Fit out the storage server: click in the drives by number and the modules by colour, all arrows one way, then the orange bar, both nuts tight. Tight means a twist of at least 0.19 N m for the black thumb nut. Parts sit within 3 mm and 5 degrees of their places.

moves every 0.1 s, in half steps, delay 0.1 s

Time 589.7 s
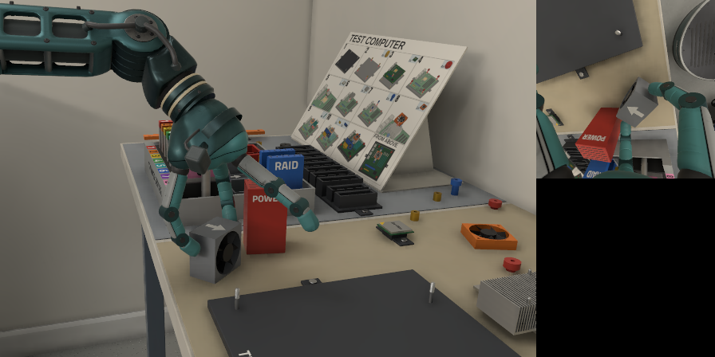C519 R488568400520598501414517549118t500384631i537521653m463522653e401503385

R500502500i482490497m520488496
hold
hold
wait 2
R500478500i482489496m519490495
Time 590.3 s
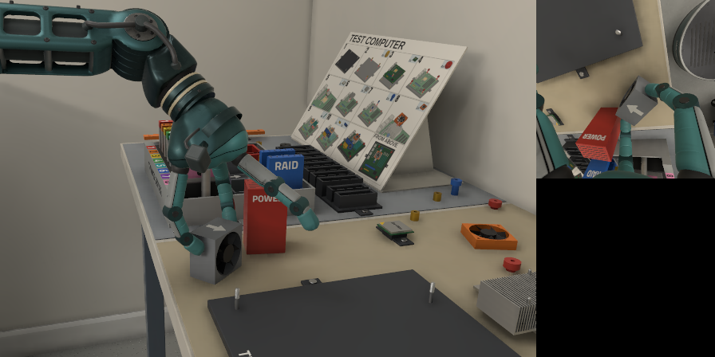C519 R488568400520598501414517549115t500384631i536521655m465520655e401503385

R500450500
R502432499
R500428500
R499426503
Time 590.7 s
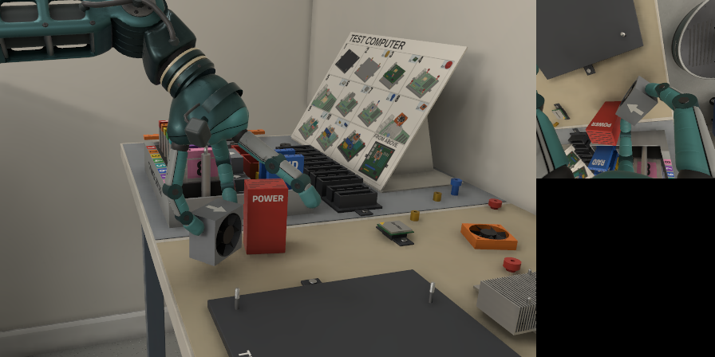C519 R488560400520598501414517549115t500384631i536521655m465520655e400503384

R500426509498496501500
R504428523498490501500
R507432540498484501500
R508446562501474502500
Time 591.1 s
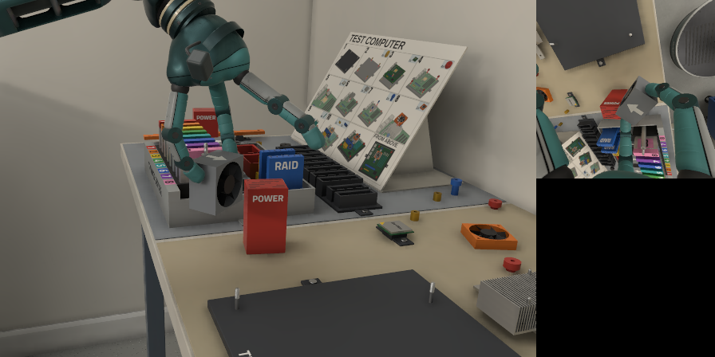C519 R488544402520598501413518546115t500384631i536521655m465520655e401503385

R507462581501466502500
R509480594501460502500
R509494601501458502500
R510500602501456502500
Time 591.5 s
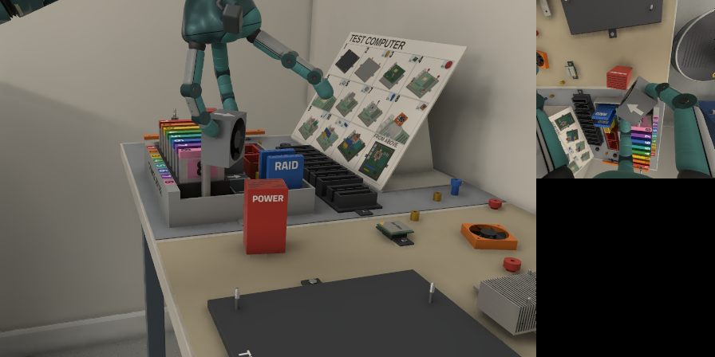C519 R490535419518598506404517523115t500384631i536521655m465520655e407501390

R510500602502456499500
R511504600503458498500
R510512598503458498500
R509530585503462498500
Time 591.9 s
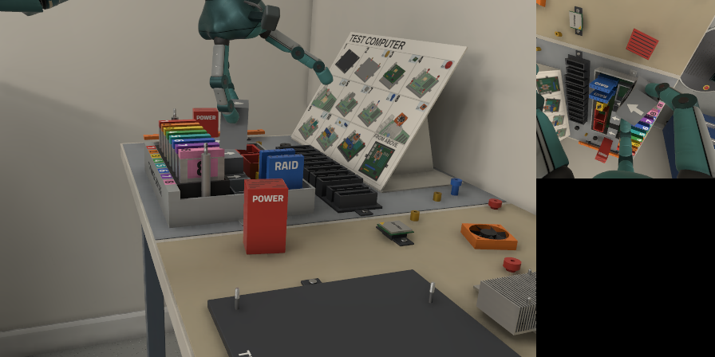C519 R492536441515598511402516491115t500384631i536521655m465520655e413497398

R507550569503470498500
R505570545503480498500
R502576524502490499500
R499566507502496499500
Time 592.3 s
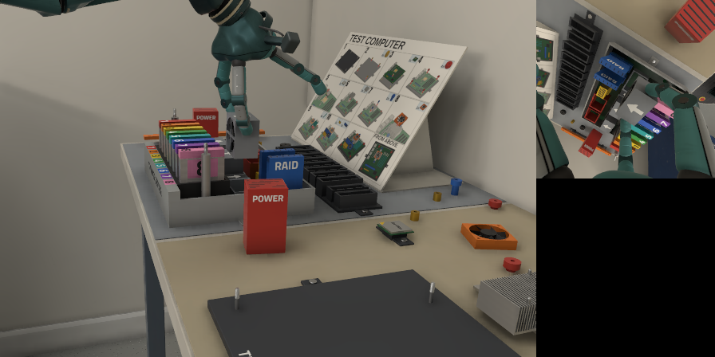C519 R494546457513598516407518469115t500384631i536521655m465520655e417494403

R500546500
R501524497
hold
R500500500
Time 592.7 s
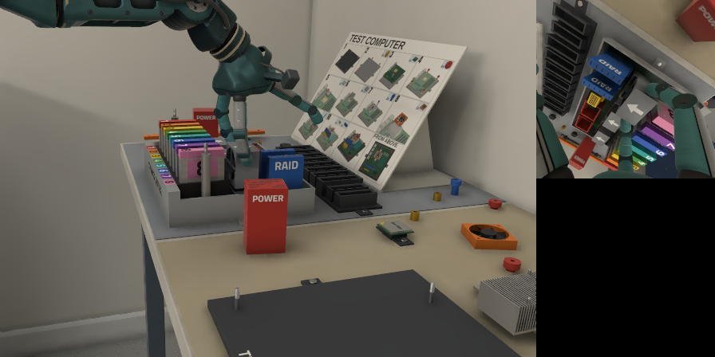C519 R494556458513598517407518467115t500384631i536521655m465520655e417494404

hold
hold
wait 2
R502502499499500498500
R505508497495498496500
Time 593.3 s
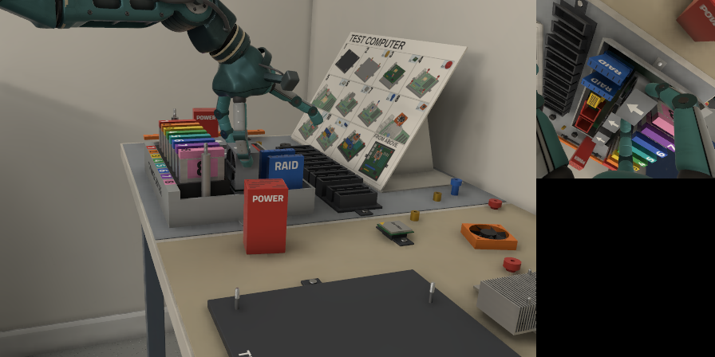C519 R494557458513598517407518467115t500384631i536521655m465520655e417494404

R503512498
R502512499
R502512499
R501514497
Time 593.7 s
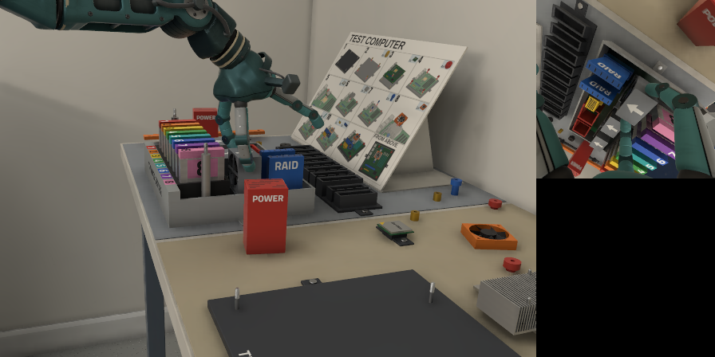C519 R495559458515598515408519466115t500384631i536521655m465520655e418493404

R501514497
R501514497
hold
hold
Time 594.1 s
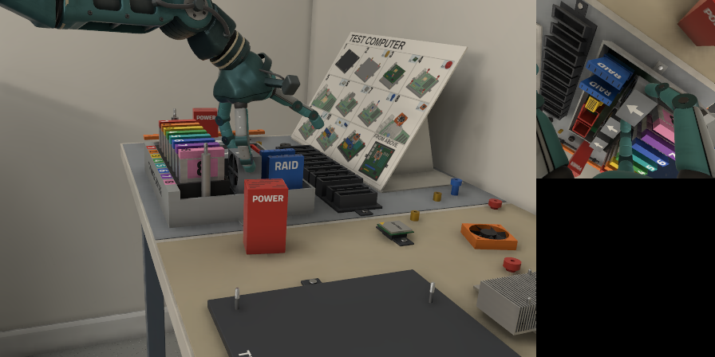C519 R495559458515598515408520466115t500384631i536521655m464521655e418493405

R499504498
R499494498
R501488497
R502484499502500499500
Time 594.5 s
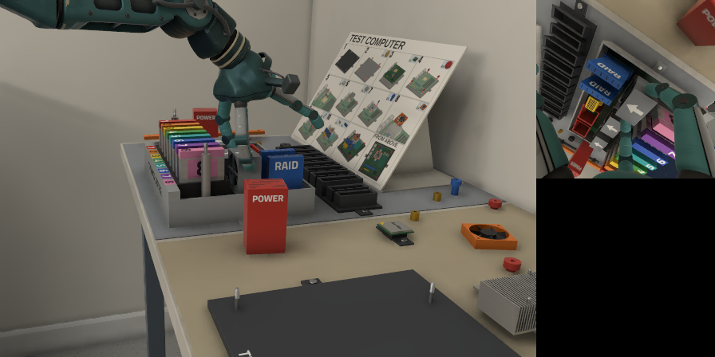C519 R495558458515598515408519466115t500384631i536521655m465520655e418493404

R498488501
hold
hold
hold
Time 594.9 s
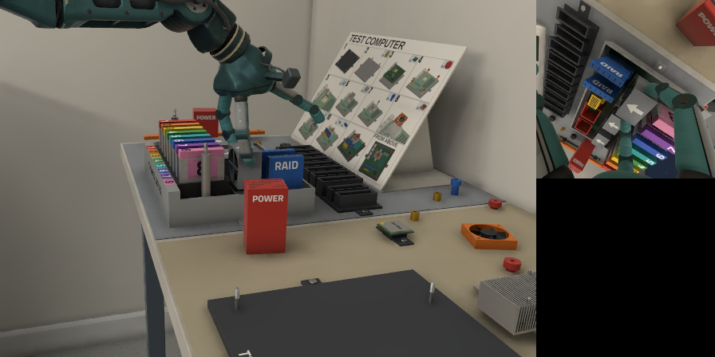C519 R495556458515598516408520466115t500384631i536521655m465520655e417494404

hold
R500498500
hold
R501502497
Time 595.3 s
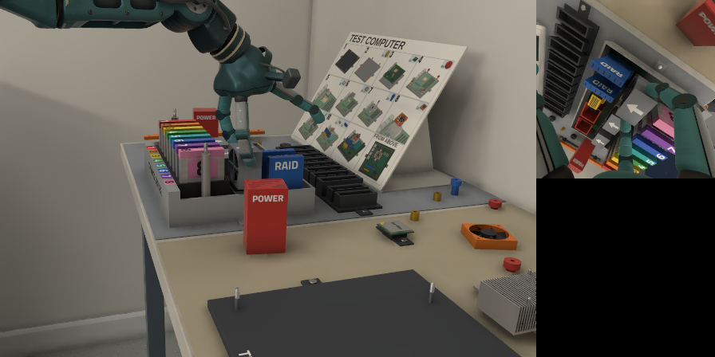C519 R495556458515598516408520466115t500384631i536521655m465520655e417494404

R503508498498502501500
R502512499
R500514500
R500514500
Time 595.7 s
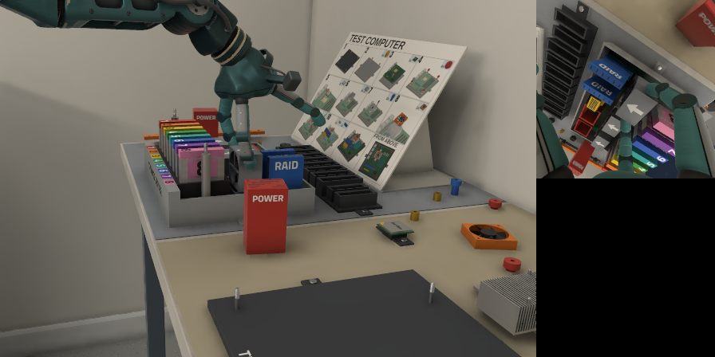C519 R495558458515598515408519467115t500384631i536521655m465520655e418493404

R501512497
hold
R501512497500500500500
hold
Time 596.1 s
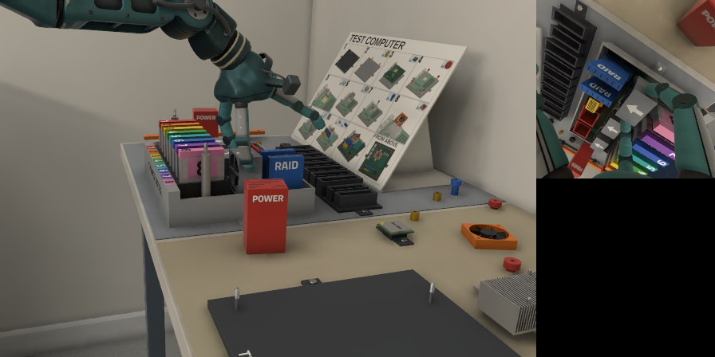C519 R495559458515598515408520467115t500384631i536521655m465520655e419493405

hold
R499502498
R499492498
R502486499
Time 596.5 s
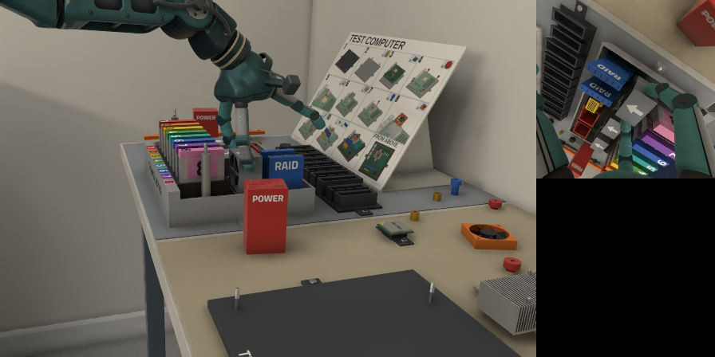C519 R495559458515598515408519467115t500384631i536521655m465520655e418493405

R502482499
R499488498
R497494499
R498498501
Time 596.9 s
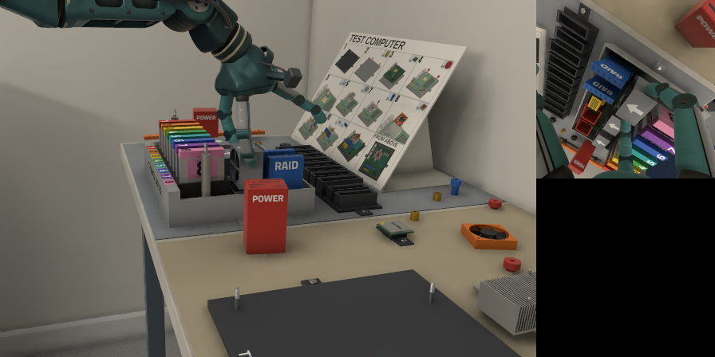C519 R495556457515598515408519467115t500384631i536521655m465520655e418493404

hold
hold
hold
hold
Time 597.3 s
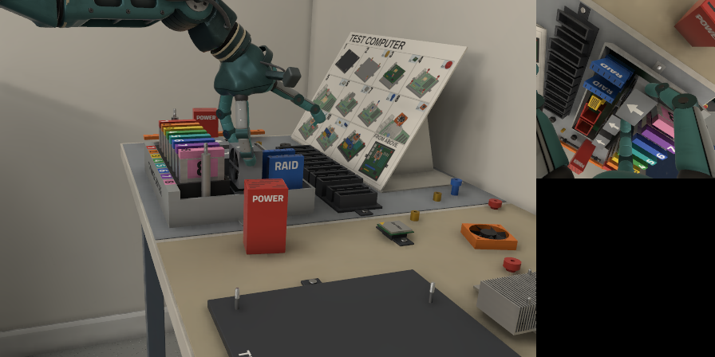C519 R495556458515598515408519467115t500384631i536521655m465520655e418493404

R500504500
R500510500502500499500
R500514500
R501516497
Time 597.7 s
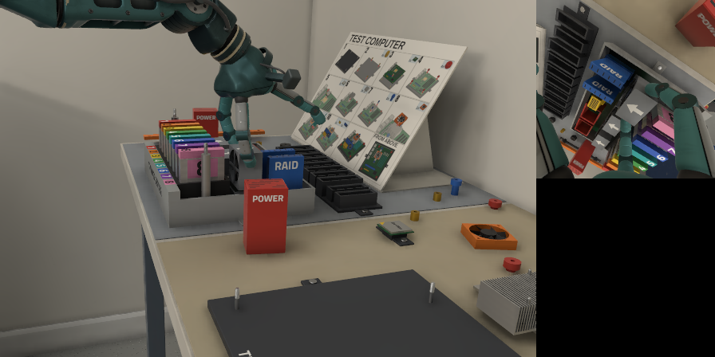C519 R495557458516598515408520467115t500384631i536521655m465520655e418493404

R502514499
R501514497
hold
hold
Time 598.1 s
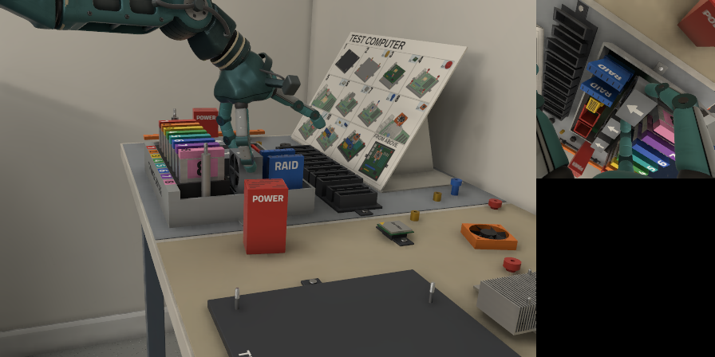C519 R495559458516597516408521467115t500384631i536521655m464521655e418493404

R501504497
R498494497
R499488498
R500482500
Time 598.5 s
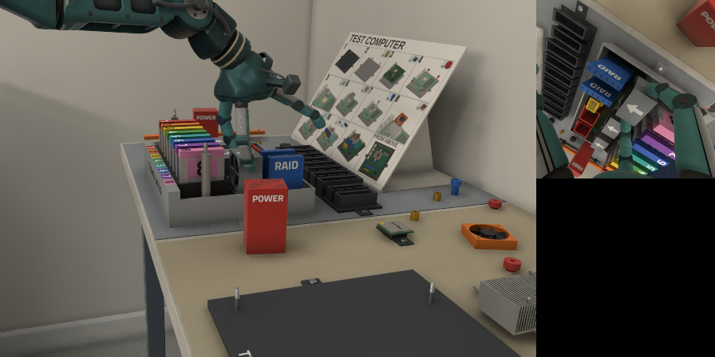C519 R495558457515598515408520467115t500384631i536521655m465520655e418493404

hold
R498494501
hold
hold
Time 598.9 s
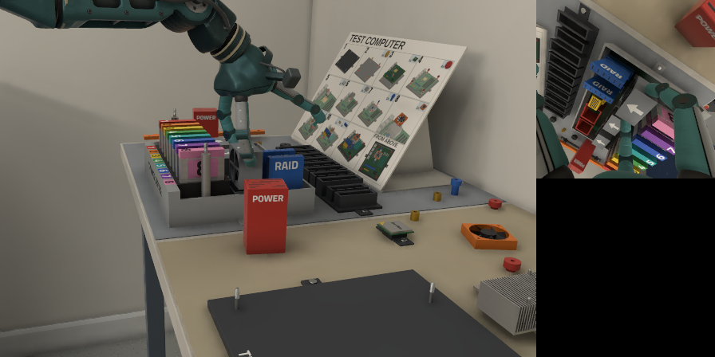C519 R495556457516598516408520467115t500384631i536521655m465520655e417494404

hold
hold
R498504501
R498508504
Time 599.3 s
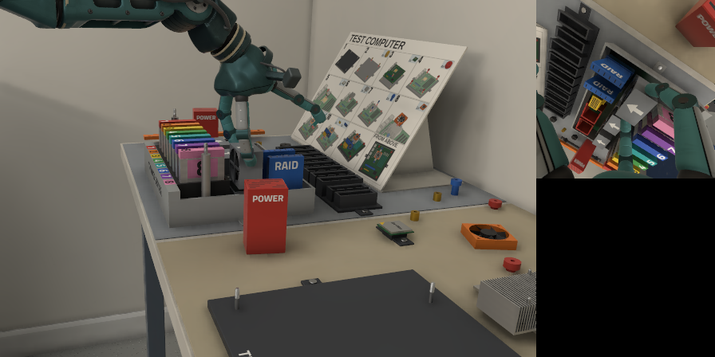C519 R495556458516598516408520467115t500384631i536521655m465520655e417494404

R499512503
R501514502
R500514500
R499512498
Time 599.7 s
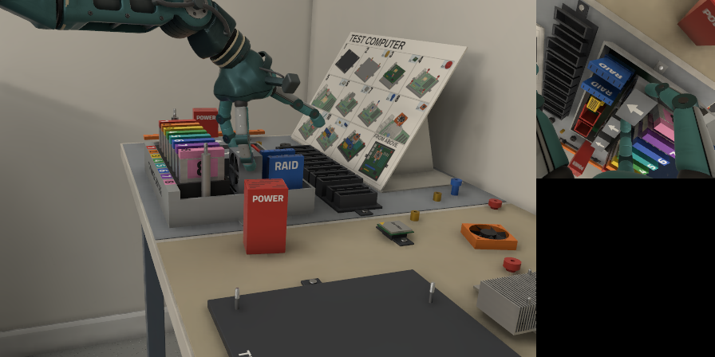C519 R495559458516598516408520467115t500384631i536521655m465520655e418493404

hold
hold
R501502497
R499492498
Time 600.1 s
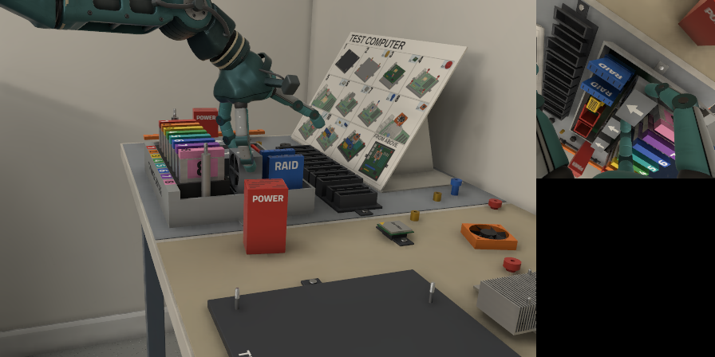C519 R495559458516597516408521467115t500384631i536521655m464521655e418493405

R499486498
R499482498
R499488498
hold
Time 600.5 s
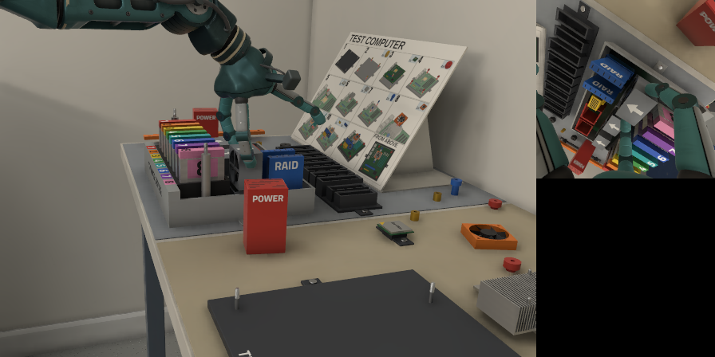C519 R495556458516598516408520467115t500384631i536521655m465520655e417494404

hold
R501500502
hold
hold
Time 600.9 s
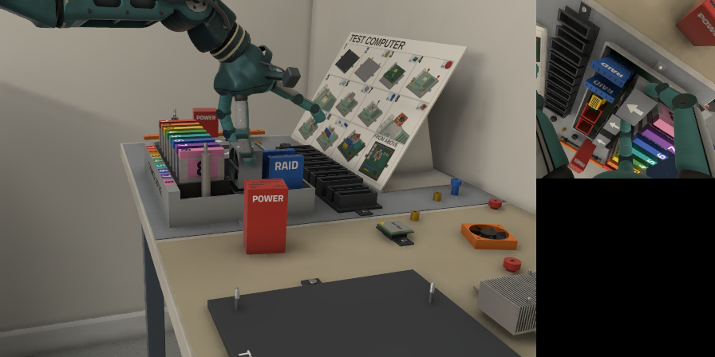C519 R495556458516598516408520467115t500384631i536521655m465520655e417493404

hold
R494500513
R491504524
R495504519
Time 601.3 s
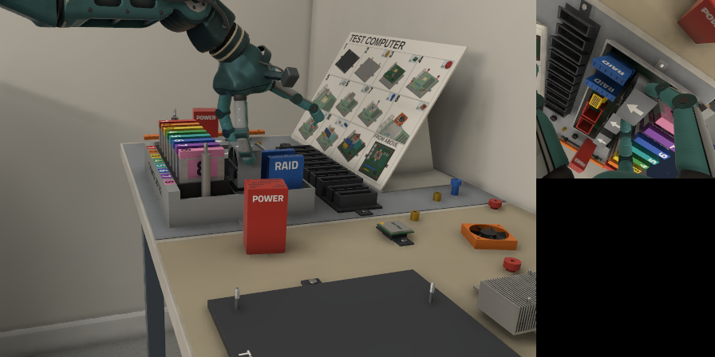C519 R494556460516598516408520467115t500384631i536521655m465520655e417493405

hold
R500498500
hold
hold
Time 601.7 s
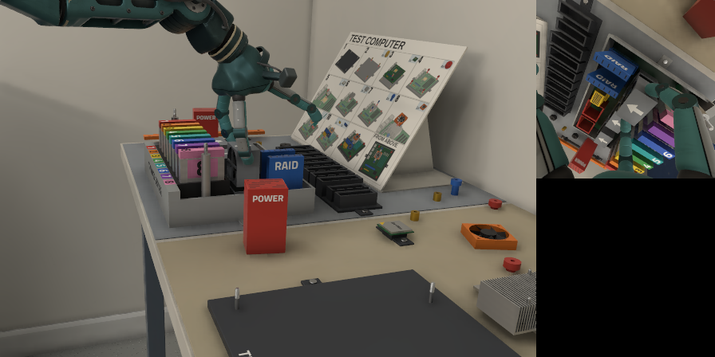C519 R494557461516598516408520467115t500384631i536521655m465520655e418493406

hold
hold
R499502498
R498504497
R498510497
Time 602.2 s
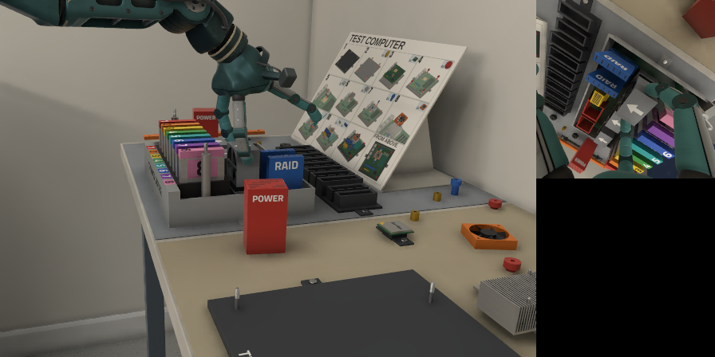C519 R494557461516598516408520467115t500384631i536521655m465520655e418493406

R499514498
R500516500
R500518500
R500520500
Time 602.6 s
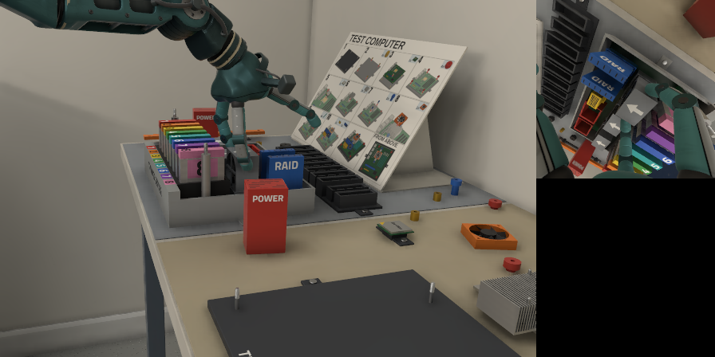C519 R493560461516598516408520467115t500384631i536521655m465520655e418492406

R500518500
R498514497
R498512497
hold
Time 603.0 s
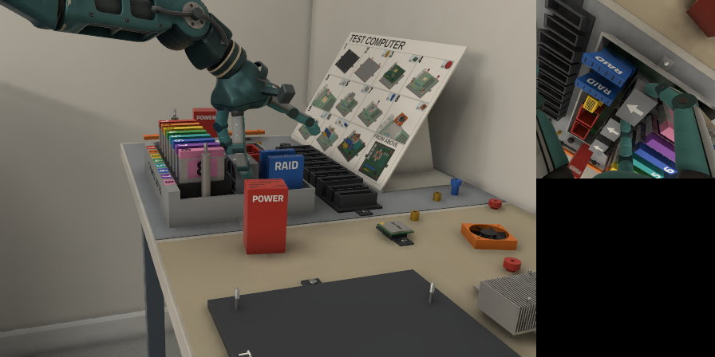C519 R493562461516597516408520467115t500384631i536521655m465520655e419492407

hold
Ri505503500m495503500
Ri517510499m483510499
Ri521512498m479512498
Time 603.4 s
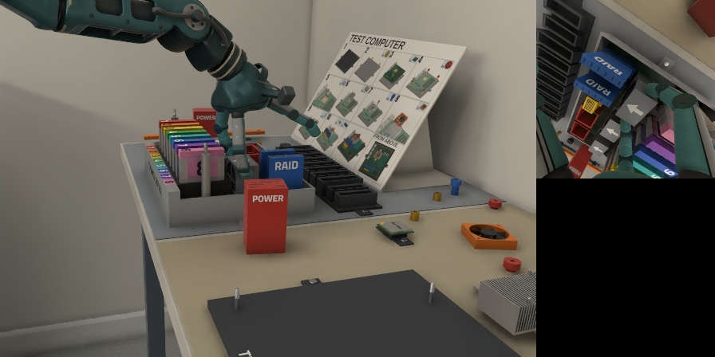C519 R494563461516597516408520467116t500384631i536521655m464521655e419492407

Ri515509498
Ri500500499m500500499
R499500503i492496499m509495499
Ri491495499m512493499
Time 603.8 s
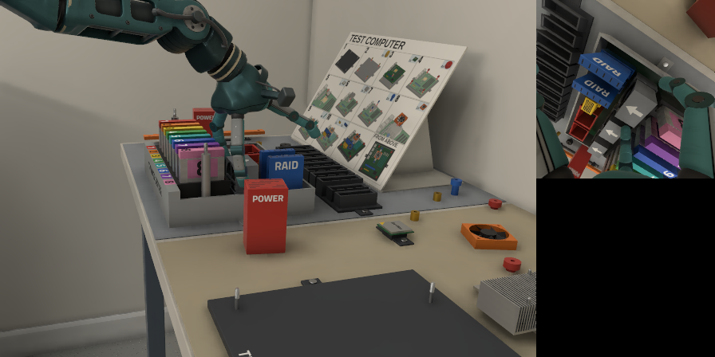C519 R494563461516598516408520467143t500384631i554531654m447531653e419492407

hold
hold
hold
hold
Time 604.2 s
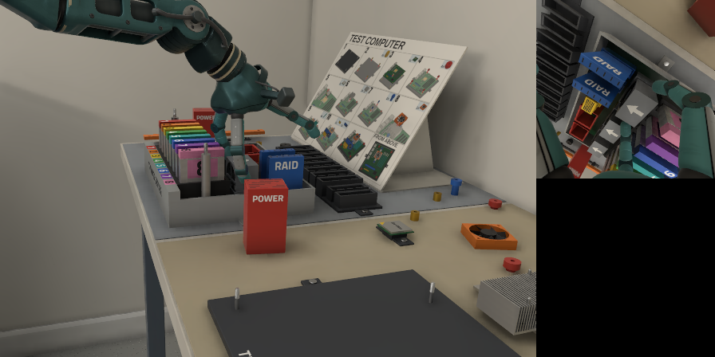C519 R493564461516598516408520467127t500384631i545526653m459524652e419492407

R499482498492500507500
R497466499486500515500
R499472503480500521500
R498488501478502522500
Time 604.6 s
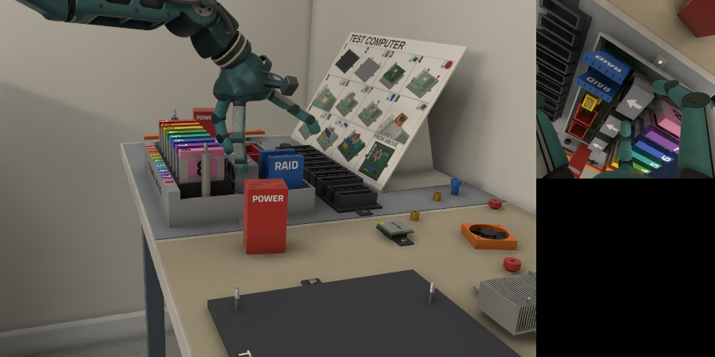C519 R493559461509599509407511466127t500384631i545526653m459524652e421490408

R498494501486502515500
hold
hold
R499500498
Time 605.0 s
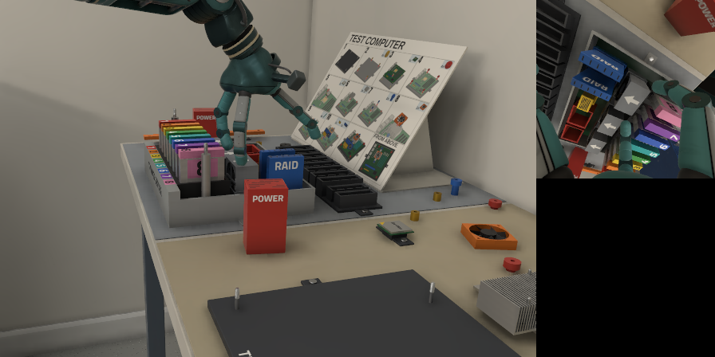C519 R493558461500600500406500467127t500384631i545526653m459524652e427484414

hold
Ri492495500m511493499
Ri484491501m515491501
Ri484491501m514492501
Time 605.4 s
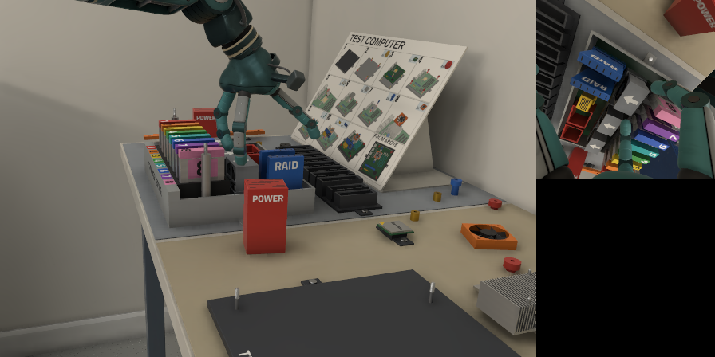C519 R492558460500600500406500467120t500384631i541524653m464521652e427484414

Ri485491500m514492500
Ri486492499
hold
hold
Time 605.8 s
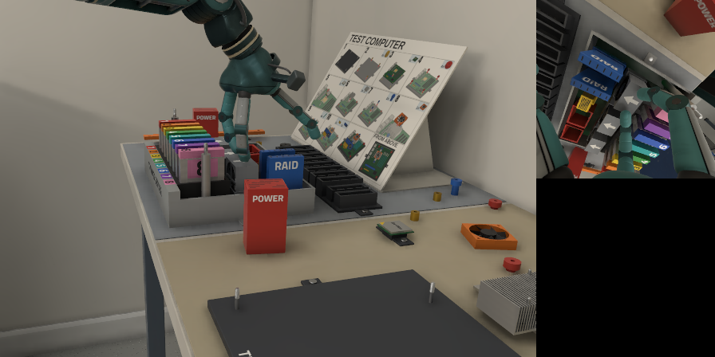C519 R492558460500600500406500467094t500384631i522513653m480512653e427484414

hold
hold
hold
R500504500
R500510500
